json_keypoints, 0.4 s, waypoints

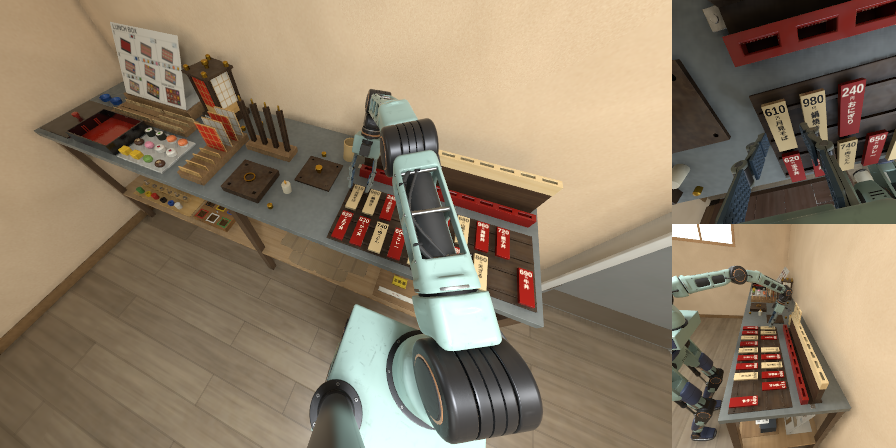R 553 298 74, -35 0 -94, 1 -100 0, 55. Base. Camera -17 161 718, 49 20 -85, 38 -92 0
{"arm": {"points": [595.3, 298.6, 186.0, 553.0, 335.9, 73.7, 553.7, 261.0, 73.5]}, "base": [0.0, 0.0, 0.000]}

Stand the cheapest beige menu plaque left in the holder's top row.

{"arm": {"points": [596.1, 303.0, 146.8, 554.1, 340.4, 34.4, 554.8, 265.5, 34.1]}, "base": [0.0, -0.1, 0.000]}
